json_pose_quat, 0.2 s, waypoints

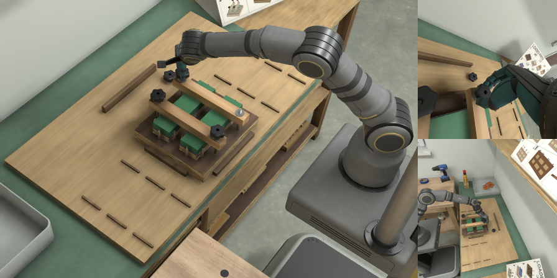R 597 56 151, 0 0 -100, 71 -71 0, 29, tips 11 18 104, 16 59 105, 3 60 105. Base. Camera -111 1003 1326, 34 -53 -78, -80 -60 6
{"arm": {"position": [0.597, 0.056, 0.151], "rotation": [0.000, 0.923, 0.384, 0.003], "gripper": 0.029, "thumb": [0.011, 0.018, 0.104], "index": [0.016, 0.059, 0.105], "middle": [0.003, 0.060, 0.105]}, "base": [0.000, 0.000, 0.000]}

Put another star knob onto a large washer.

{"arm": {"position": [0.596, 0.056, 0.149], "rotation": [-0.001, 0.924, 0.383, 0.001], "gripper": 0.031, "thumb": [0.011, 0.016, 0.104], "index": [0.016, 0.060, 0.105], "middle": [0.003, 0.062, 0.105]}}
